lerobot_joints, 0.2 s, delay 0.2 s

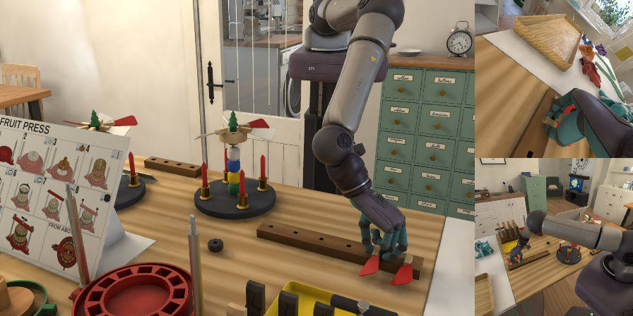R joints -26 87 -35 56 -91 -59 64, 642 197 37, -1 -6 -100, 18 98 -6, 15, tips 15 30 124, 24 56 126, 6 63 125, -10 40 66, -21 39 59. Torso joints 840. Base. Camera 1442 182 537, -88 -31 -36, -32 95 -3
{"j1.pos": -25.9, "j2.pos": 86.6, "j3.pos": -35.5, "j4.pos": 56.0, "j5.pos": -90.5, "j6.pos": -59.0, "j7.pos": 63.6, "grip.pos": 16, "thumb_x.pos": 15.0, "thumb_y.pos": 29.6, "thumb_z.pos": 124.0, "index_x.pos": 23.7, "index_y.pos": 55.7, "index_z.pos": 125.8, "middle_x.pos": 6.0, "middle_y.pos": 63.4, "middle_z.pos": 125.4, "ring_x.pos": -9.8, "ring_y.pos": 40.3, "ring_z.pos": 66.0, "little_x.pos": -21.3, "little_y.pos": 39.2, "little_z.pos": 59.5, "t1.pos": 839.9, "forward.pos": 0.0, "left.pos": 0.0, "turn_left.pos": 0.0}

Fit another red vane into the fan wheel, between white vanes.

{"j1.pos": -25.9, "j2.pos": 86.8, "j3.pos": -35.5, "j4.pos": 56.1, "j5.pos": -90.7, "j6.pos": -58.9, "j7.pos": 63.5, "grip.pos": 0, "thumb_x.pos": 16.0, "thumb_y.pos": 45.5, "thumb_z.pos": 119.9, "index_x.pos": 22.0, "index_y.pos": 47.3, "index_z.pos": 122.3, "middle_x.pos": 6.0, "middle_y.pos": 55.4, "middle_z.pos": 122.4, "ring_x.pos": -9.8, "ring_y.pos": 40.3, "ring_z.pos": 63.1, "little_x.pos": -21.3, "little_y.pos": 39.2, "little_z.pos": 57.5, "t1.pos": 839.6, "forward.pos": 0.0, "left.pos": -0.1, "turn_left.pos": 0.0}
